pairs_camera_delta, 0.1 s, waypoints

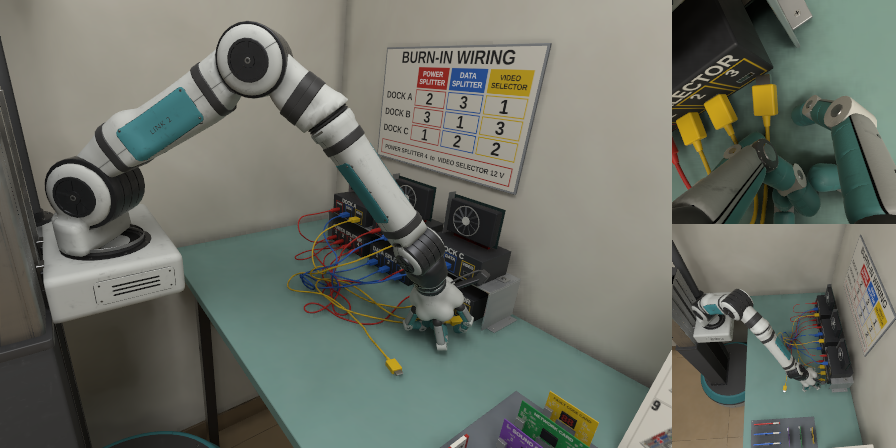R 237 220 835, 36 69 63, -67 66 -34, 39, tips 0 28 99, 23 -8 146, 16 22 108, -16 22 108, -24 -8 147. Base. Camera 1305, 6 -93 -36

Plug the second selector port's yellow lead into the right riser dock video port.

position x=+11 y=+8 z=-15 rotation rx=+0.5 ry=+0.2 rz=+0.5 grip=-1 thumb thumb_x=+0 thumb_y=-1 thumb_z=+0 index index_x=+0 index_y=+0 index_z=+1 middle middle_x=+0 middle_y=+0 middle_z=+0 ring ring_x=+0 ring_y=+0 ring_z=+0 little little_x=+4 little_y=+4 little_z=-1 | base forward=+0 left=+1 turn_left=+0.0
